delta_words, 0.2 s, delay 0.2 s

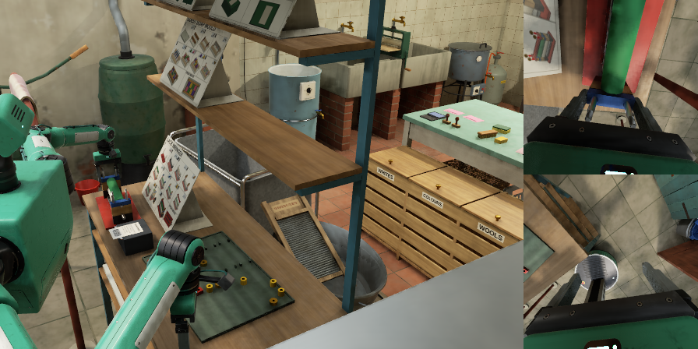R -159 771 811, 0 100 0, 5 0 -100, 110. L -679 985 1992, 0 100 -1, -91 -1 -42, 79. Base. Camera 1957, 0 44 90, 100 0 0

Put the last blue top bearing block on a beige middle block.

R right 0 tipaway 0 L down 1 tipaway 0 open 14 B500500500
